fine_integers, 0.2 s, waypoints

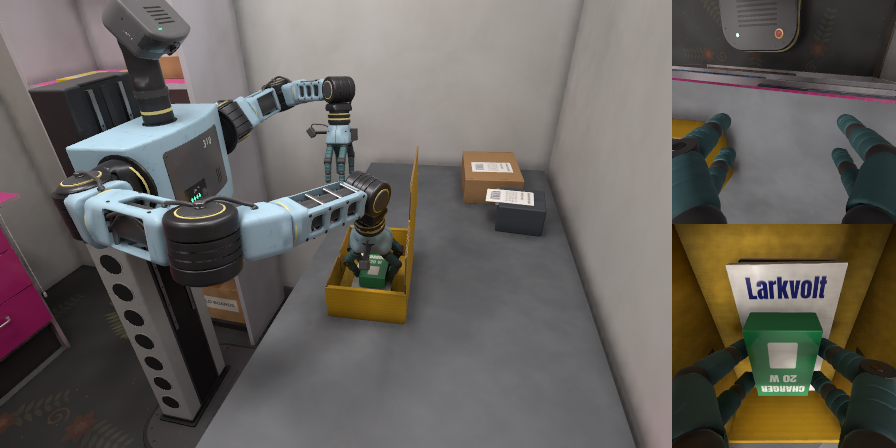R 494 -1 825, 0 30 -95, -100 -1 0, 52, tips 18 -35 131, 19 33 131, -19 33 131, -19 -35 131. L 351 288 916, 1 -20 -98, 0 98 -20, 97, tips 19 57 131, 19 -57 131, -19 -57 131, -19 57 131. Base. Camera 621 -690 1342, -25 83 -50, 97 25 -7
49388,-135,82490,-20701,20392,3211,5210,1817,-3492,13086,1857,3337,13078,-1857,3278,13106,-1857,-3528,13098,35134,28817,91574,42,31190,-3174,9711,1860,5667,13107,1857,-5665,13097,-1857,-5676,13081,-1857,5696,13107,0,0,0

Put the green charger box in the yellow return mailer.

49377,-127,82604,-20699,20389,3217,6119,1817,-4085,13085,1857,3995,13078,-1857,3982,13104,-1857,-4067,13096,35132,28825,91572,43,31184,-3163,9701,1860,5660,13108,1857,-5654,13096,-1857,-5670,13079,-1857,5738,13094,-1,-3,0
